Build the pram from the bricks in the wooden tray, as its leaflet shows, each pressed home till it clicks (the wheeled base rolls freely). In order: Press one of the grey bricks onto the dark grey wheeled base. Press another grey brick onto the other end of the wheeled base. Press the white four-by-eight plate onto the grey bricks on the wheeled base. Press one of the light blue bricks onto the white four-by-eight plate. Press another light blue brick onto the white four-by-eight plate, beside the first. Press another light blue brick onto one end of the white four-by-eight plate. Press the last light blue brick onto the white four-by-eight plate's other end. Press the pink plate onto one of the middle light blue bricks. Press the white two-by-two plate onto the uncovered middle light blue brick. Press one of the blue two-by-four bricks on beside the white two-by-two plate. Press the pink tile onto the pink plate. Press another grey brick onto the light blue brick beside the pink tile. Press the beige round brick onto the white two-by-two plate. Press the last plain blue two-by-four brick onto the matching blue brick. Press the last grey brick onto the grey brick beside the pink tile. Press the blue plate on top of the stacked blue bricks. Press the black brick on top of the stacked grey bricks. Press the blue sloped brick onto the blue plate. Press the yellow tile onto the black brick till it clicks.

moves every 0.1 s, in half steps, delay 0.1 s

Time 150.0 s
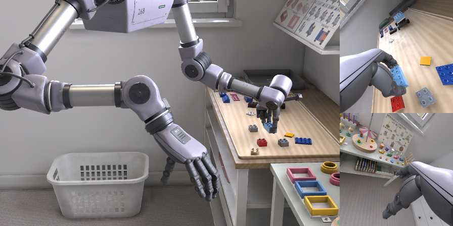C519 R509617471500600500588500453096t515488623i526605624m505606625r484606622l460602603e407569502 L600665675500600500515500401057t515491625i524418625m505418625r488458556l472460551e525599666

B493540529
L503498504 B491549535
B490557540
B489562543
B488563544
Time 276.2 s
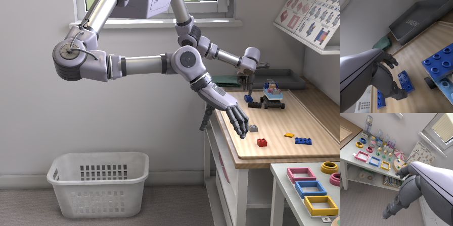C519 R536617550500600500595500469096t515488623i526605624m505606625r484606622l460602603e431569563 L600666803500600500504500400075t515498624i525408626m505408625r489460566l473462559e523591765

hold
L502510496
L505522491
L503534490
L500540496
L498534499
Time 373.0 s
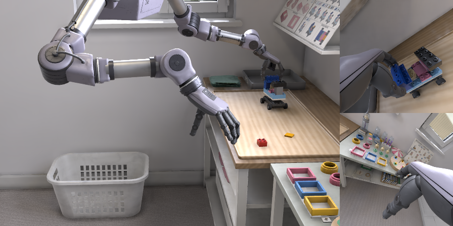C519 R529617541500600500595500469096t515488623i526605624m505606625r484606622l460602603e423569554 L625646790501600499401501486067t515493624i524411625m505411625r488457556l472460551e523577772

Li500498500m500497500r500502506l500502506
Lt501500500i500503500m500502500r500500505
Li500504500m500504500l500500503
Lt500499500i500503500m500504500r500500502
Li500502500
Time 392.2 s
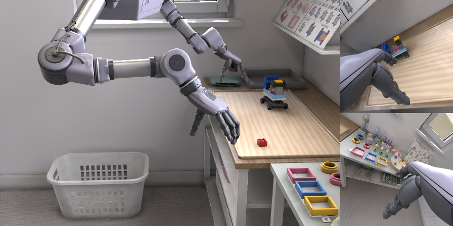C519 R529617541500600500595500469096t515488623i526605624m505606625r484606622l460602603e423569554 L575640767500600494404498470096t515512623i526394624m505394625r489460566l473463559e489550798

hold
L506488483t500491502i500503501m500504500
L516476463t500490502i500505501m500505500
L524474447500502500500t500491501m500505500
L530478437t500495500i500505500m500505500
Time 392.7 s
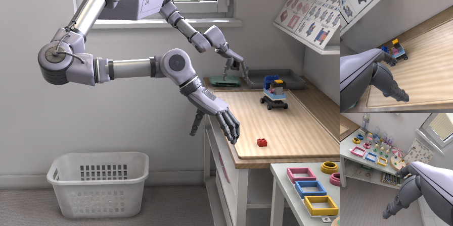C519 R529617541500600500595500469096t515488623i526605624m505606625r484606622l460602603e423569554 L577637762500600494404498471091t515504625i525399626m505398625r489460566l473463559e489553797

L533484431503502499500t500496500i500505500m500505500
L536486429503504499500t500495500i500505500m500505500
L540488430t500495500i500505500m500505500
L544488435502504501500t500495500i500504500m500505500
L549490439502504501500t500495500i500505500m500505500
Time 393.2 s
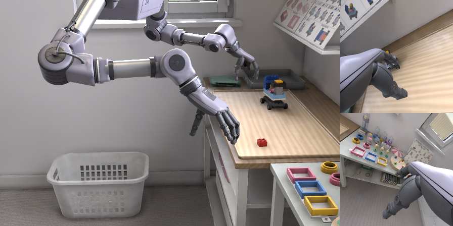C519 R529617541500600500595500469096t515488623i526605624m505606625r484606622l460602603e423569554 L587633744500600495404499473076t515497624i525407625m505405625r489460566l473463559e486582774

L554490447503506499500t500495500i500505500m500505500
L564490458503506499500t500496500i500505500m500505500
L569492474503506499500t500496500i500505500m500505500
L572494499503506499500t500496500i500505500m500505500
L570498522503506499500t500496500i500505500m500505500
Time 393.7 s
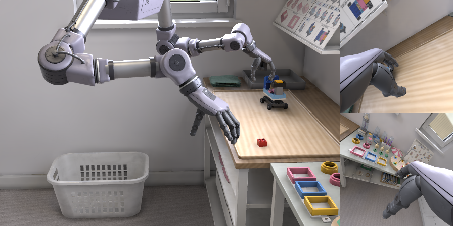C519 R529617541500600500595500469096t515488623i526605624m505606625r484606622l460602603e423569554 L603630733500600497402499479062t515490624i524414625m505413625r489460566l473463559e499596751

L564498541t500496500i500505500m500505500
L554500552501504498500t500496500i500505500m500505500
L548502560501504498500i500505500m500505500
L545504566503504499500t500497500i500505500m500505500
L538504566t500496500i500505500m500505500
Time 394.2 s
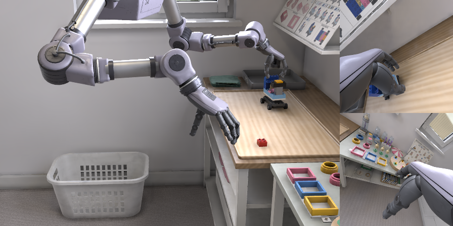C519 R529617541500600500595500469096t515488623i526605624m505606625r484606622l460602603e423569554 L619631745500600499401499483048t515485624i523422625m505421625r489460566l473463559e514591757

L535508569501502498500i500505500m500505500
L532510570501502498500t500496500i500505500m500505500
L531512567t500496500i500505500m500505500
L523514556500502500500t500496500i499505500m500505500
L514516539t500496500i499505500m500505500
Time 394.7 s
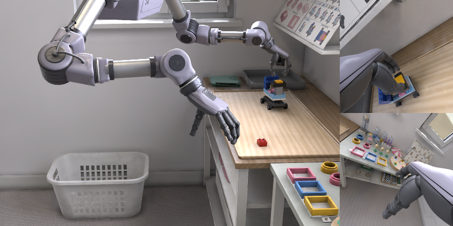C519 R529617541500600500595500469096t515488623i526605624m505606625r484606622l460602603e423569554 L628633764500600499401500485035t515479625i523430625m505429625r489460566l473463559e521584765

L508512520t500496500i499505500m500505500
L504504506503500499500t499495500i499506500m500505500
L500500500t499495500i499506500m500505500
Lt500495500i499506500m500505500
Lt500495500i499506500m500505500
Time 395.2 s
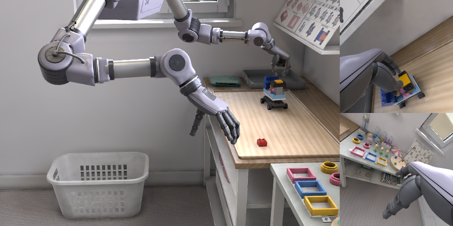C519 R529617541500600500595500469096t515488623i526605624m505606625r484606622l460602603e423569554 L629635768500600500401500486020t515473625i522438626m505437625r489460566l473463559e523582765

Lt500495500i499506500m500505500
Lt500495500i499506500m500505500
Lt500495500i499507500m500505500
Lt500495500m500505500
Lt500495500i500503499m500505500
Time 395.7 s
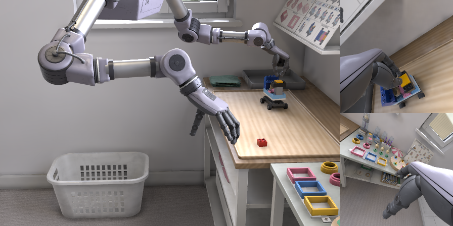C519 R529617541500600500595500469096t515488623i526605624m505606625r484606622l460602603e423569554 L629635767500600500401500486004t515465625i521447626m505444625r489460566l473463559e523582765

Lt500494500m500504500
Lt500494500m500503500
Lt500496499i500502500m500502499
Lt502485494i499508497m500508496r500500498l500499499
Lt501489495i499507497m500505497r500500497l500500497
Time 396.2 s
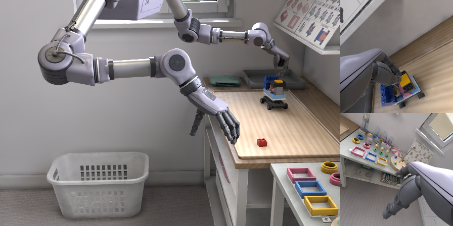C519 R529617541500600500595500469096t515488623i526605624m505606625r484606622l460602603e423569554 L629635767500600500401500486000t515459625i521448626m505450625r489460566l473463559e523582765

Lt501497499i500503499m500501500r500500497
Lt501497499r500500497l500500498
L500504500496500500500r500500497l500500498
L500512500487500498500r500499498l500499498
L499520502484500496500m500501499
